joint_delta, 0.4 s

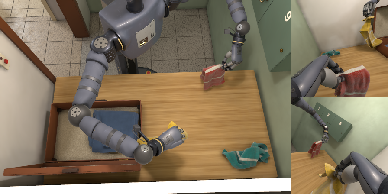R joints 93 60 -87 79 146 -67 -66, 566 -240 409, 4 41 -91, 21 89 41, 0, tips 19 37 124, 22 51 126, 5 48 126, -13 47 122, -28 49 109. L joints 72 79 -85 109 121 -37 -14, 479 256 264, -13 -47 -88, -86 50 -14, 3, tips 14 -33 124, 22 -50 126, 2 -53 128, -13 -44 120, -28 -49 109. Torso joints 800. Base. Camera 638 -463 1402, -27 23 -94, 68 73 -2

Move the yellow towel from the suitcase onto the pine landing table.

R460464484510491551465500t503544474i496473485m500487492r500500500l500501500 L502501501501499499503497t507453474i496527485m503517490r501502498l500499500 T499 B500500500
